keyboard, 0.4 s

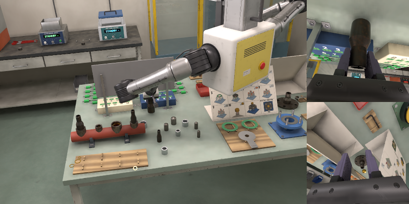R 515 707 1839, 0 100 0, 35 0 94, 34. L -73 945 1680, -7 87 49, -99 0 -13, 33. Base. Camera 1045, -3 50 87, 100 6 0

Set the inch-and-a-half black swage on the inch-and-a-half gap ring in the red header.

L> a41 r49 s54 x9
